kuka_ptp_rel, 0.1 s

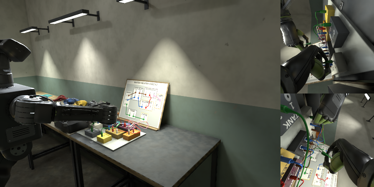R joints 77 26 -93 100 3 -44 14, 609 16 164, 89 -12 -43, 18 98 11, 0, tips 18 35 106, 19 55 108, 7 45 63, -10 43 56, -22 41 51. L joints 37 48 -53 107 39 -29 -39, 563 147 69, 79 5 -61, -16 98 -13, 1, tips 16 -35 107, 19 -56 108, 7 -45 63, -10 -43 57, -22 -41 51. Torso joints 398. Base. Camera -188 -1033 564, 72 66 -21, 67 -74 -4

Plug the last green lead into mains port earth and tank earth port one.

R: PTP_REL {A1 0.00, A2 -0.02, A3 -0.01, A4 -0.07, A5 0.02, A6 0.05, A7 0.00}
R: GRIP(0.0)
L: PTP_REL {A1 -0.20, A2 -0.05, A3 -0.12, A4 -0.33, A5 -0.09, A6 0.42, A7 -0.12}
L: GRIP(0.0)
